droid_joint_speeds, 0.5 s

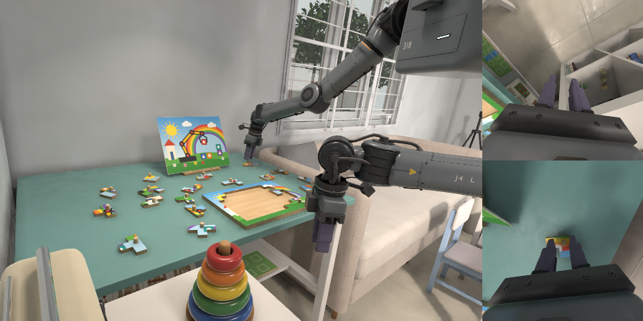R joints 34 18 54 41 29 -63 123, 456 -666 43, 16 -8 -98, -45 -89 0, 28. L joints -18 10 -26 114 8 -93 19, 290 134 73, 0 0 -100, 0 100 0, 28. Torso joints 518. Base. Camera 482 690 408, 1 -96 -27, -100 -3 8

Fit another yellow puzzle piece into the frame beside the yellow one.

[0.04, 0.06, 0.05, -0.20, -0.09, 0.14, 0.05, 1.00, 0.00, 0.00, 0.00, 0.00, 0.00, 0.00, 0.00, 0.70, 0.000, 0.000, 0.000, 0.000]
